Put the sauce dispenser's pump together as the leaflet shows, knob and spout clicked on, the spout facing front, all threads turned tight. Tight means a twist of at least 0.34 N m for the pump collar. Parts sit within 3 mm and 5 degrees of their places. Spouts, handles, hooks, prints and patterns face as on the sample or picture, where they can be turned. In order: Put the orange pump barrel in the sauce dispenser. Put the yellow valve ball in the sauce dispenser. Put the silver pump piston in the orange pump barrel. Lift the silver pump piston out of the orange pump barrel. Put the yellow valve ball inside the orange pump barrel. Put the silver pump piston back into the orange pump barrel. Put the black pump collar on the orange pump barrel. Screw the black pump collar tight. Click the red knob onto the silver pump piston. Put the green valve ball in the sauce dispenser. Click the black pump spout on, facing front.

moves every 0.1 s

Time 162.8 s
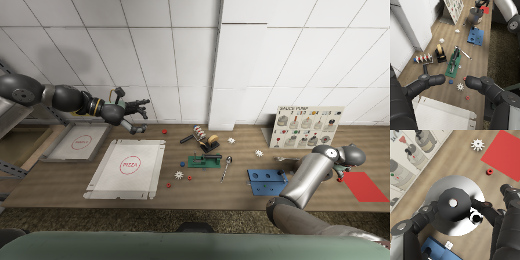C549 R671659329545583532561498421049t500465645i523579644m500532646r477579644e576632267 L456591338580558517521500402029t500525629i523399630m500478631r477397629e362568262

hold
hold
hold
Rt500511498m500484496
R500500498499500501500t500502500m500496500
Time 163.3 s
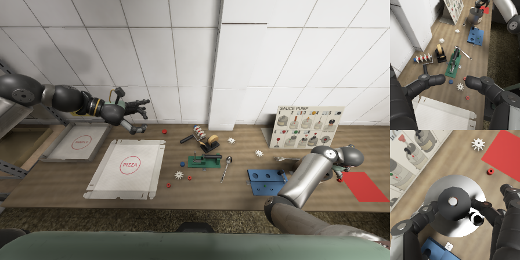C549 R671659329545583532561497421049t500465645i523579644m500531646r477579644e575632268 L456591337580558517521500402029t500525629i523399630m500478631r477397629e362568262

R501499499496500506500t500499500m500501500
R501499500493500511500
R503498501492500513500t500499500
R503498501491501513500t500499500m500501500
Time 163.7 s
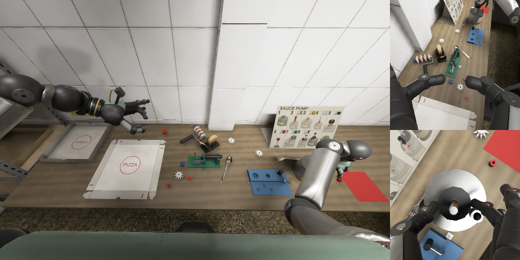C549 R671659330534591524561498421052t500463645i523579644m500533646r477579644e591628265 L456591338580558517521500402029t500525629i523399630m500478631r477397629e362568262

R502497501491501513500t500496500m500503500
R502497501491500514500t500493500i500510495m500508500r500510495
R501497501492500514500i500516491m500507500r500516491
R501497501492500513500t500497500i500516490m500504500r500516490
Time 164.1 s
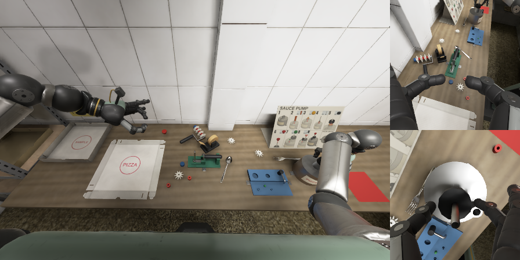C549 R671659330516598511561499421063t500458645i523587640m500539646r477587640e606619267 L456591338580558517521500402029t500525629i523399630m500478631r477397629e361568262

R501497500492500513500i500513491r500513491
R501497500492498512500i500509493r500509493
R501498500494483507500
R500499499498467502500i500502498r500502498
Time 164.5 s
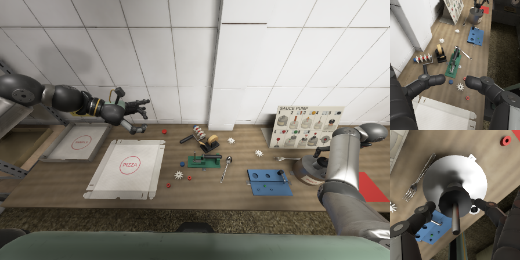C549 R672658330500600499569499427065t500458645i523600632m500540646r477600632e612610273 L456591337580558517521500402029t500525629i523399630m500478631r477397629e361568262

R499499499500456501500i500503497r500503497
R499498498500451500500
R500498499501449500500
R499500499501449500500i500504496r500504496
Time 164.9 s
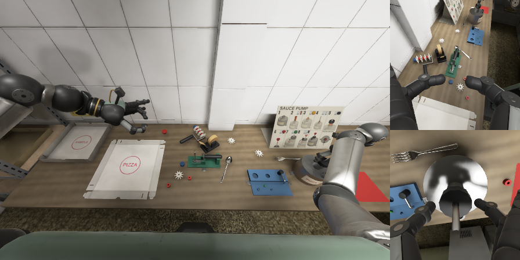C549 R672658330499600499600501500065t500458645i523600632m500540646r477600632e610614272 L456591338580558517521500402029t500525629i523399630m500478631r477397629e362568262

R499500499500448500500
R500499499500448500500
R500499499500448500500
R500499499500448500500
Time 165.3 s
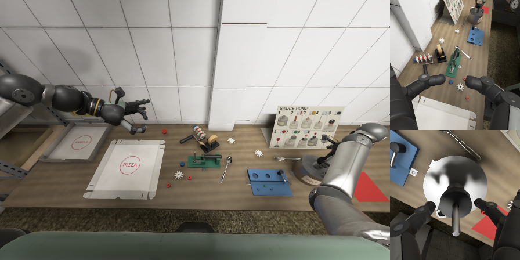C549 R672658330499600499577501564065t500458645i523600632m500540646r477600632e607616271 L456591338580558517521500402029t500525629i523399630m500478631r477397629e362568262

R499499499500449500500
R499499499501449500500
R500499499501448500500
R500499499500448500500
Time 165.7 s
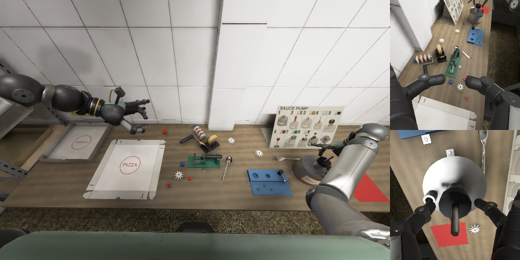C549 R672658330500600500498500600065t500458645i523600632m500540646r477600632e606617272 L456591338580558517521500402029t500525629i523399630m500478631r477397629e362568262

R499500499500448500500
R499499499500449500500
R499499499500449500500
R500499499500448500500
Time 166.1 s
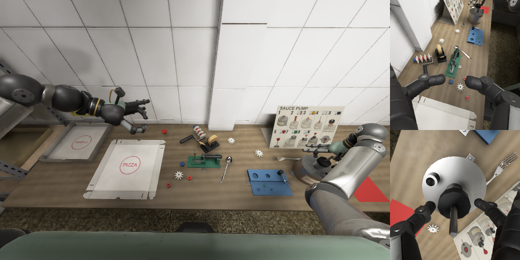C549 R671658330499600499428500569065t500458645i523600632m500540646r477600632e605615274 L456591338580558517521500402029t500525629i523399630m500478631r477397629e362568262

R500499499500449500500
R500499499500449500500
R499499499500449500500
R499499499500448500500
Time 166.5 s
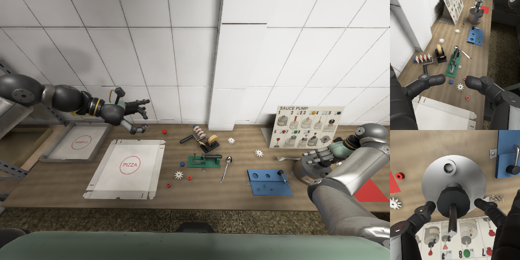C549 R672658330499600499400499498065t500458645i523600632m500540646r477600632e607613276 L456591338580558517521500402029t500525629i523399630m500478631r477397629e361568262

R499499498500448500500
R499499498500448500500
R499499499500449500500
R499499499500452500500
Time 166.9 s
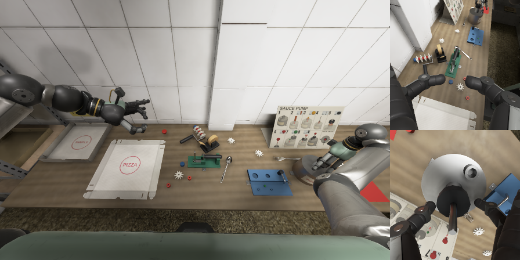C549 R671658330500600499425499434065t500458645i523600632m500540646r477600632e610608279 L456591338580558517521500402029t500525629i523399630m500478631r477397629e361568262

R500499499500470500500
hold
R499498498500499500500
R499498498
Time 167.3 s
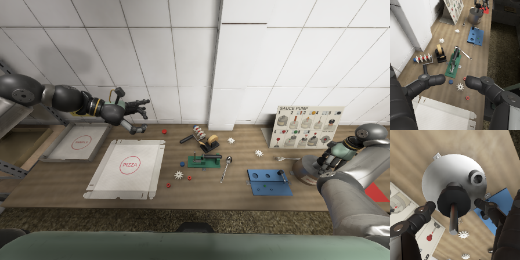C549 R672658330500600499445499416065t500458645i523600632m500540646r477600632e612606279 L456591337580558517521500402029t500525629i523399630m500478631r477397629e361568262

Rt500502500i500503497m500498500r500503497
Rt500505500m500495500
hold
Rt500505500i500503497m500495500r500503497
Rt500505500m500495500
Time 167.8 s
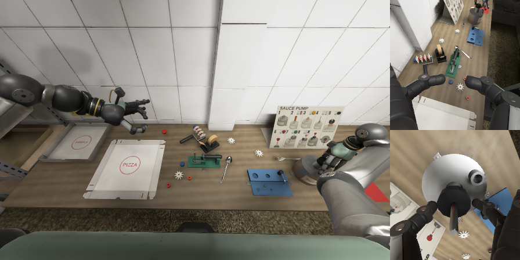C549 R672658330500600499445499417057t500461645i523599632m500536646r477599632e612606279 L456591338580558517521500402029t500525629i523399630m500478631r477397629e361568262

Rt500505500m500495500
Rt500501500m500495500
Rt500499500m500495500
Rt500510498i500502498m500486497r500502498
Rt500521495i500499500m500472491r500499500
R499499499500502500500t500529491i500497503m500462484r500497503
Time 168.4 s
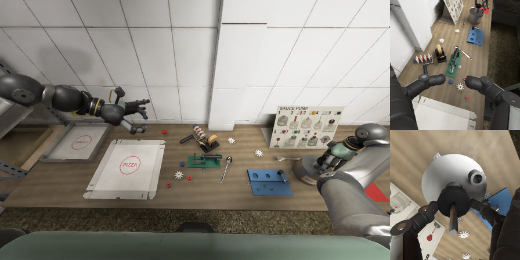C549 R672658330500600499445499417048t500465645i523597634m500530646r477597634e612606279 L456591338580558517521500402029t500525629i523399630m500478631r477397629e361568262

R499499499500511500500i500496503r500495504
R499499499500522500500t500529491i500496503m500461483r500496503
R499498498500536500500i500496503r500495503
R499498498500547500500i500495503
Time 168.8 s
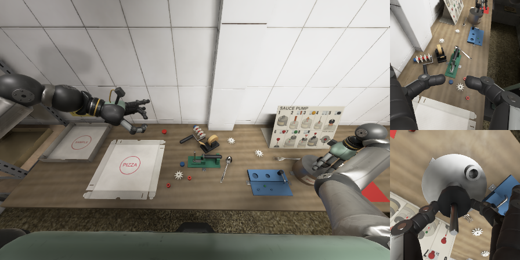C549 R672659330499600499421499439046t500466644i523592638m500530646r477591638e610608278 L456591337580558517521500402029t500525629i523399630m500478631r477397629e361568262

R499499498500552500500t500528491i500497502r500497502
R499498497500552500500i500498501r500494503
R499498497500552500500i500496502
R499498497500551499500
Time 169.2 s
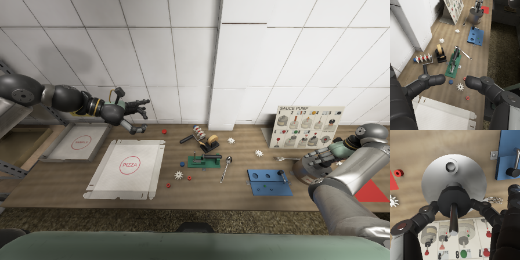C549 R672659330499600499400499503046t500466644i523588640m500530646r477586641e607612276 L456591337580558517521500402029t500525629i523399630m500478631r477397629e361568262

R498498497500552499500i500496502r500495502
R498498497500552500500i500496502r500495503
R498498497500552500500i500496502r500495502
R498498497500552500500
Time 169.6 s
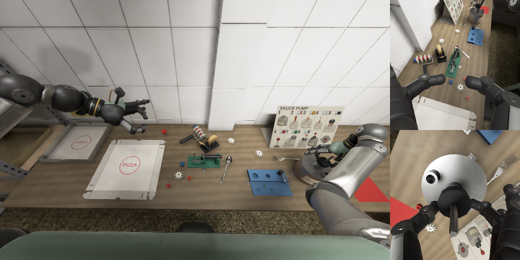C549 R672659330500600500438500579046t500466644i523582643m500530646r477579645e605615273 L456591337580558517521500402029t500525629i523399630m500478631r477397629e361568262

R497498497500553500500i500497501
R497498497500552500500
R497498497500552500500i500497501m500460483
R497498498500552501500
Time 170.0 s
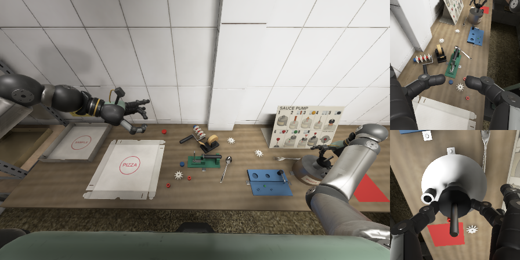C549 R672659330500600500513500599046t500466644i523579644m500530646r477577645e605617271 L456591337580558517521500402029t500525629i523399630m500478631r477397629e361568262

R497498498500552501500
R496498498500552500500
R496498499500552500500
R497498499500552500500
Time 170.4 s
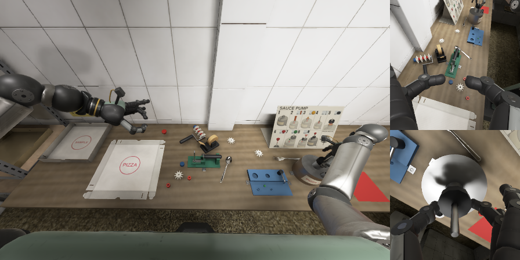C549 R672659330500600500579500561046t500467644i523578645m500531646r477577645e607616271 L456591337580558517521500402029t500525629i523399630m500478631r477397629e361568262

R497498500500552500500
R497498500500553501500
R498498500500552501500
R498498500500552500500
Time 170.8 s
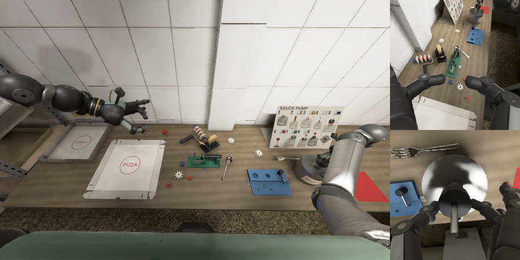C549 R672659330499600499599501486046t500467644i523578645m500531646r477577645e609614271 L456591338580558517521500402029t500525629i523399630m500478631r477397629e361568263

R498498500500552500500
R498498500500553500500e508487509
R499498500500552500500
R499498500500552500500
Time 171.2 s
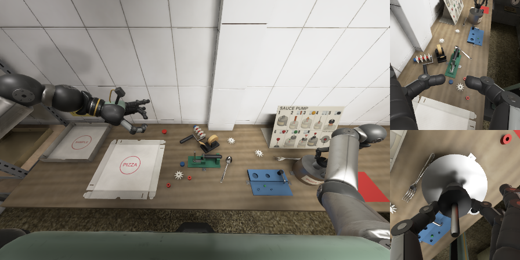C549 R672659330500600499560500420046t500467644i523578645m500531646r477577645e612610274 L456591338580558517521500402029t500525629i523399630m500478631r477397629e361568262

R499498500500552500500
R500498499501552500500e502491509
R500498499501552500500e500495505
R500498499500552500500e500497504
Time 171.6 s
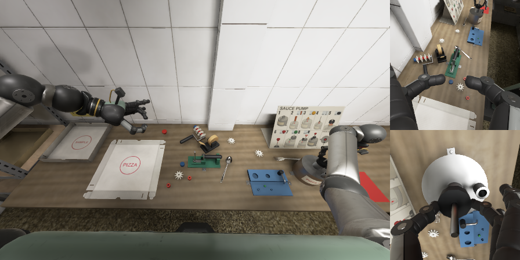C549 R671660330500600499486499401046t500467644i523578645m500531646r477577645e614607276 L456591337580558517521500402029t500525629i523399630m500478631r477397629e362568262

R500498499500552500500e500499502
R500498498501552500500e499499502
R500498498501552500500e499499502
R500498498500548500500
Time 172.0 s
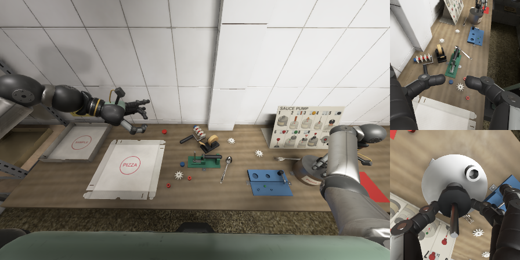C549 R671660330499600499420499440046t500466644i523578645m500530646r477577645e613607276 L456591337580558517521500402029t500525629i523399630m500478631r477397629e361568262

R499498497500530500500e500498503
hold
R499498497500502499500
hold
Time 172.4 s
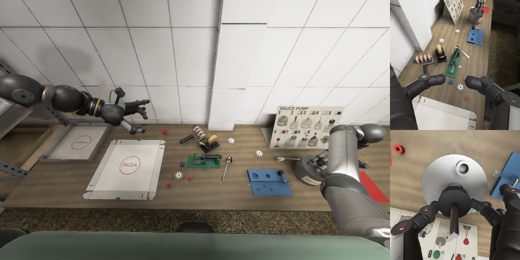C549 R671660330499600499407499464046t500466644i523578645m500530646r477577645e613606276 L456591337580558516521500402029t500525629i523399630m500478631r477397629e361568261

hold
R499498498500500500500
hold
hold
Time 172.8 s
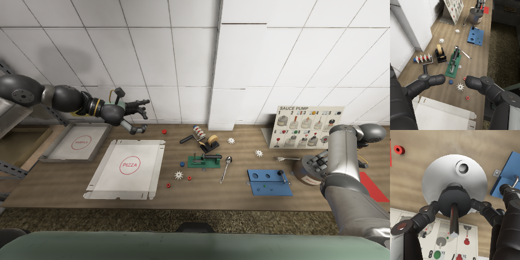C549 R671660330499600499406499465046t500466644i523578645m500530646r477578645e613606277 L456591337580558517521500402029t500525629i523399630m500478631r477397629e361568262

hold
R499498497500498500500t500523494m500465486
R499498496501495500500t500510498m500484496
R499498496501494499500t500500499m500500501
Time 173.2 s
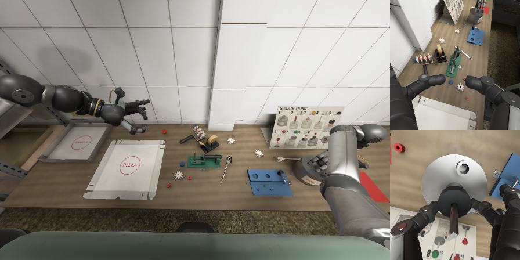C549 R671660330499600500408499461048t500465645i523578645m500531647r477578645e613606276 L456591337580558517521500402029t500525629i523399630m500478631r477397629e361568262

R499498497500491499500t500500499m500501500
R500498497500480500500t500501500m500501500
R500499498500468500500t500501500
R499499499500457500500t500499500i500502499m500502500r500502499
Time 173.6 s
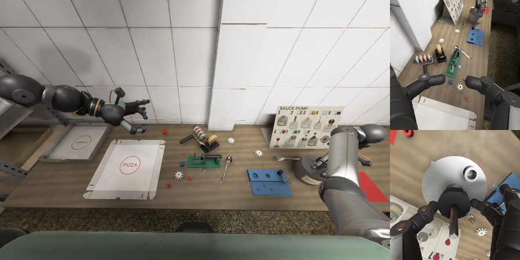C549 R672659330499600499422499437052t500463644i523578645m500533647r477578645e613608275 L456591337580558517521500402029t500525629i523399630m500478631r477397629e361568262

R499499499500450500500t500495500i500507497m500507499r500507497
R499499499500447500500t500492500i500513493m500509499r500513493
R499499499500447500500i500514492m500506500r500514492
R499499499500446500500t500498500i500513491r500513491
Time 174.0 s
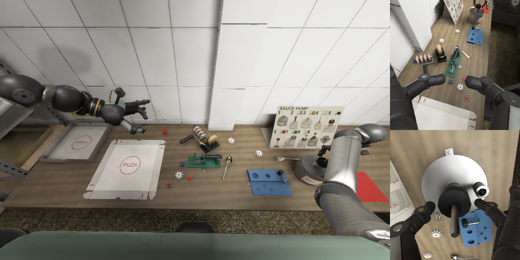C549 R672659330499600499490499401065t500457644i523590639m500540646r477589639e611612272 L456591338580558517521500402029t500525629i523399630m500478631r477397629e362568262

R499499499501446500500i500512491r500511492
R500499499501446500500r500508494
R500499499500448500500i500505496m500499500r500505496
R499499499500447500500i500503498r500504497
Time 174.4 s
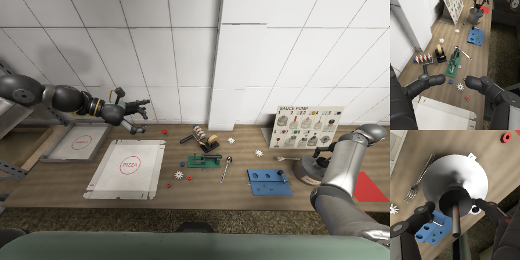C549 R671659330499600499573500432066t500457644i523601630m500541647r477600631e608615271 L456591338580558517521500402029t500525629i523399630m500478631r477397629e361568262

R500499499500446500500
R500499498500446500500
R499499499501447500500
R499499499501446500500i500501499
